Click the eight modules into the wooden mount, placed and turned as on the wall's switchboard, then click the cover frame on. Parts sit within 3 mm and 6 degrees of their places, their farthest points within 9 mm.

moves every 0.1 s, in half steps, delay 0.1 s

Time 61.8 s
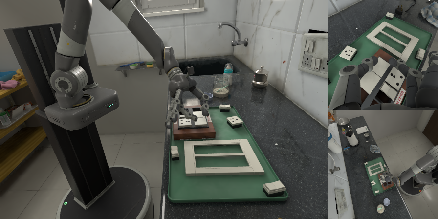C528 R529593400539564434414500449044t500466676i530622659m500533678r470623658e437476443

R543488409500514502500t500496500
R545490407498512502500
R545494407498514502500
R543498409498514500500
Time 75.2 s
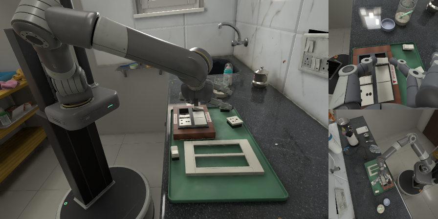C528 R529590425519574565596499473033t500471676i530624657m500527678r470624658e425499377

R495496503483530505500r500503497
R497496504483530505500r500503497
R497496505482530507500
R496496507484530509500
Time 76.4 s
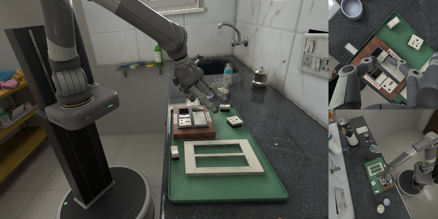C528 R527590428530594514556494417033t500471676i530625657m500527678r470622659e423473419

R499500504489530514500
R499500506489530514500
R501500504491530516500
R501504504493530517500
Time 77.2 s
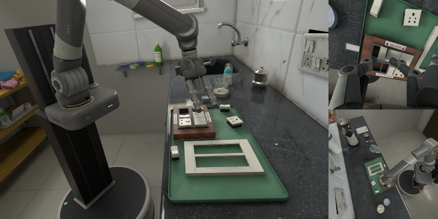C528 R527591429507599492514491401033t500471676i530625657m500527678r470622659e436477427

R500504502498522512500
R500502502498514508500
hold
hold
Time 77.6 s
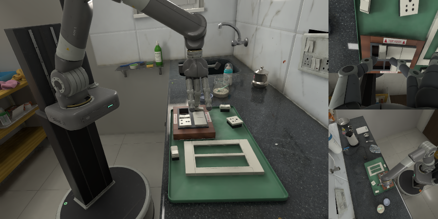C528 R527592429498599490500490401033t500471676i530625657m500527678r470622659e440479428

R500498500500500500500
hold
hold
R500510498502500500500
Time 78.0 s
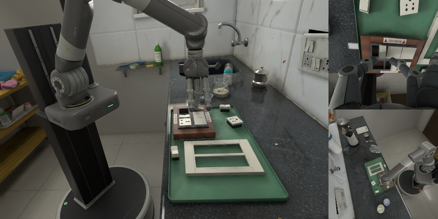C528 R527591429498599490500490401033t500471676i530625657m500527678r470622659e440479428

R502520498
R502522498502502500500
R500520500e509506487
R498514500
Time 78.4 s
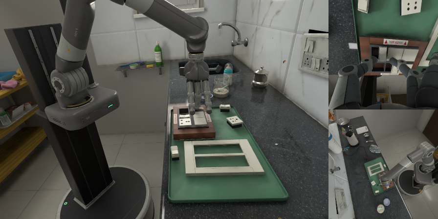C528 R527595429497600491499491400033t500471676i530625657m500527678r470622659e442480426

R500510498t500504500m500496500r500502498
R500506500t500505500
Rt500505500m500496500
R500500500t500505500m500496500
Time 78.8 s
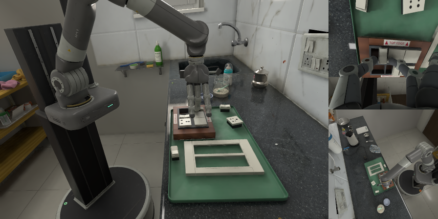C528 R527597429497600491500491400027t500474676i530625657m500524678r470622660e443481425

R500500500t500505500m500496500
Rt500505500m500496500
Rt500501500m500499500
Rt500506498i500498501m500490497r500502499
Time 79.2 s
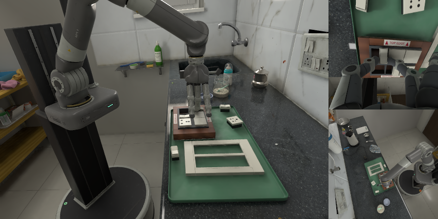C528 R527597429497600491500491400021t500478676i530625657m500522678r470621660e443481425

Rt500512495i500495505m500480492r500498502
R500496500t500517493i500493506m500474489r500493505
R498492500500500498500t500516493i500492506m500476489r500492506
R496490501499500485500t500517493i500492506m500475489r500492506
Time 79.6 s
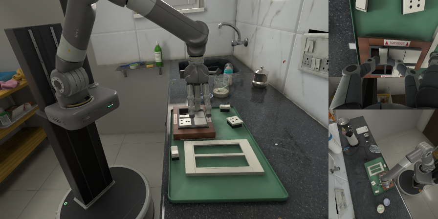C528 R527597429497600491500491400017t500479675i530619662m500520678r470617663e442480425

R492494500497500473500i500492506r500492505
R488494500498500469500t500516494i500492505r500492505
R490496500498498467500i500492505r500492505
R490496498496500467500i500492505r500492505
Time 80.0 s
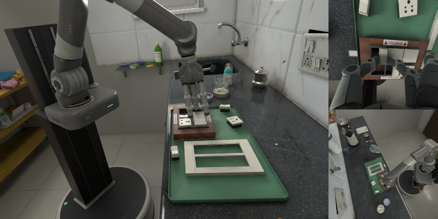C528 R526596429517598490498490400017t500479675i530609669m500520678r470608669e430473429

R490496500498500471500i500492505r500492505
R494496501500500482500i500492504r500493504
R498500500499500494500
hold
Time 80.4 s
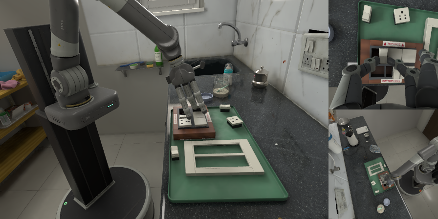C528 R525595429534593489496490401017t500479675i530599675m500520678r470599675e423470432

R500500500i500496501
hold
R500502500498502500500
R502504502498504500500
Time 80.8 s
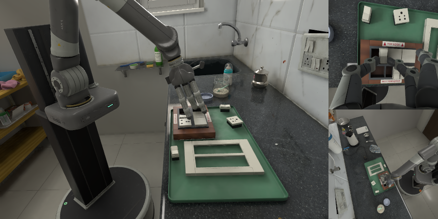C528 R525595429534593489496489401017t500479675i530594676m500520678r470598675e423470433

R502510502
R500516500500502500500
R498512500
hold
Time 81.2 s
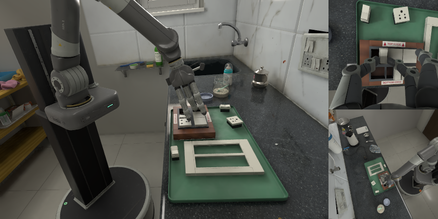C528 R525598429534593487494489401017t500479675i530594676m500520678r470598676e425471433

hold
R500500500500500498500t500508497m500487495
R500500500499500496500t500499500m500499500
Rt500498500m500501500
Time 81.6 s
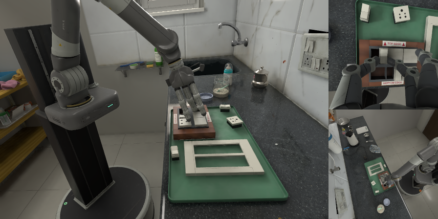C528 R525598429535593487494489401018t500479675i530594676m500520678r470598676e424471433

Rt500497500m500502500
Rt500497500m500503500
R500496500t500494500i500509496m500505500r500508496
R500476500502500502500i500519490r500515491
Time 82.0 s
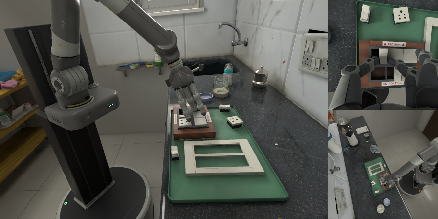C528 R525598429535593487494488401024t500476675i530594676m500523678r470598675e424470433

R500458500502498502500t500504500i500529482m500495500r500525482
R500464498500490500500t500504500m500495500r500520485
R503480496500480498500m500495500
R503494496503472496500t500504500m500495500
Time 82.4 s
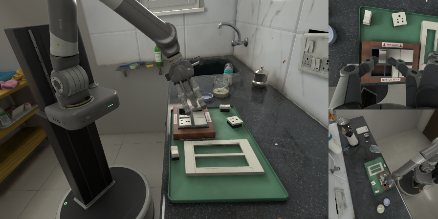C528 R525590429536593489499489401022t500476675i530623659m500522678r470622659e419469433

R503500496503468495500m500495500
R503500496505466493500t500504500m500495500
R503500495505464493500t500504501m500495500
R504502493505464495500t500504501m500496500
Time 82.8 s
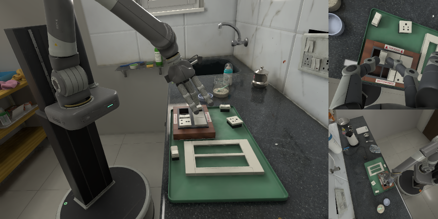C528 R526590428541591501524491403013t500480675i530623659m500516678r470625657e417469428

R503502495505464495500t500504500m500497500
R505502497507464495500m500496499e497514436
R505500495507464495500t500508497i500499501m500488495r500497503
R505500493507464495500t500503499i500502498m500496499r500499500
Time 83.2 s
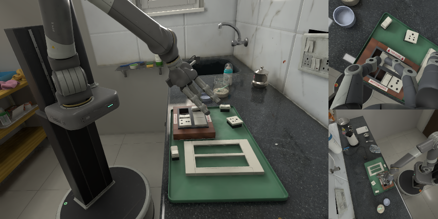C528 R526590428541590517549493413005t500484676i530623659m500512678r470625657e417472416

R505502497507464497500t500501500m500503501r500500499
R505502495507464497500t500499501r500502498
R505502495507464497500i500503497
R505502493507466497500
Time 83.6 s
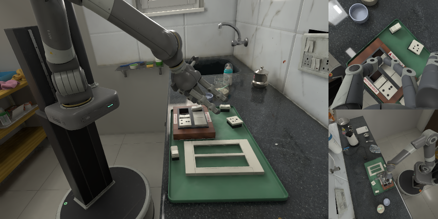C528 R528591427537587532571495430003t500486675i530622659m500511677r470625657e419478401

R505502495509466498500
R505502495508464500500
R507502495508464500500
R507504497508466500500
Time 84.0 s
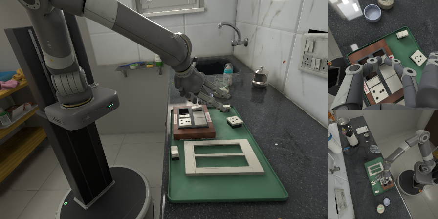C528 R529591426527585546588498452004t500485676i530622659m500512678r470625657e423488388

R505504497506466499500
R505502497506472501500
R505502497504480501500
R502500498502488500500
